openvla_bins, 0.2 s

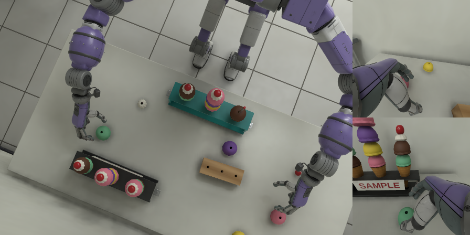R -299 43 1450, 46 45 77, -60 79 -10, 66, tips 15 7 124, 24 87 126, 6 87 125, -10 40 66. L 368 285 1392, -57 15 81, -9 -99 13, 66, tips 15 -6 124, 24 -87 125, 7 -87 125, -10 -40 66. Base. Camera 2256, 0 -13 -99

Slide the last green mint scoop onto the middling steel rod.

128 128 128 128 128 128 175 128 128 128 128 128 128 128 128 128 128 128 128 139 155 132 129 123 101 176 128 128 128 128 128 128 128 128 128 128 128 128 128 128 128
